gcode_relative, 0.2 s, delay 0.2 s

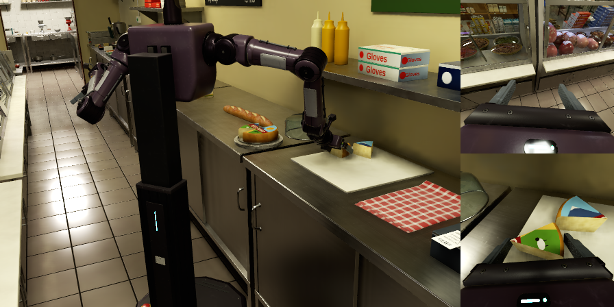R 444 -526 39, 80 -20 -57, -25 -97 -1, 110. L 115 628 252, -43 70 -57, 85 52 0, 89. Base. Camera -1421 -1027 688, 83 46 -33, 47 -88 -5

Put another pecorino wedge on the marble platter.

T1 G91 G1 X0.0 Y0.0 Z0.0 A0.0 B0.0 C0.0 S85.0
